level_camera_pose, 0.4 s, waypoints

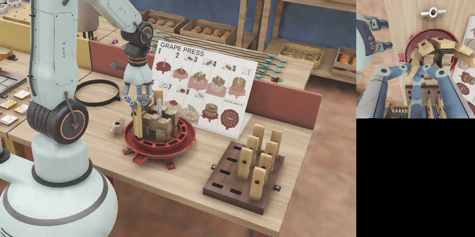R -118 728 1114, -2 100 -2, 84 2 54, 7, tips 0 -19 146, 7 5 143, -3 5 145. Base. Camera 946, 1 58 82, 100 -2 0
R471682529498600498584502554007t500500500i500500500m500500500 B500500500

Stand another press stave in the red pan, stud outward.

R471689528499600498586502552009t500521489i480488485m521483481
